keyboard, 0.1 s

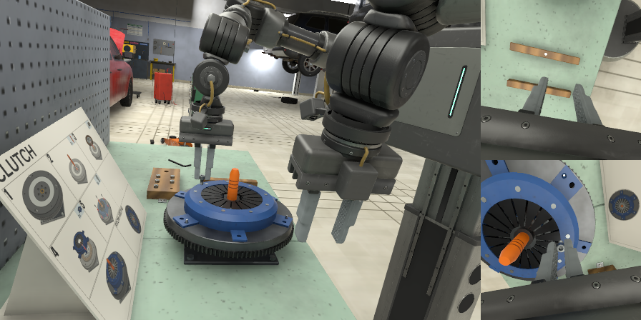R -55 248 687, 0 100 0, -99 0 -13, 12. L 126 194 373, -3 98 17, 99 1 15, 40. Base. Camera 406, 3 29 96, 99 -12 0

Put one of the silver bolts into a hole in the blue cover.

R> d12 s19 x12
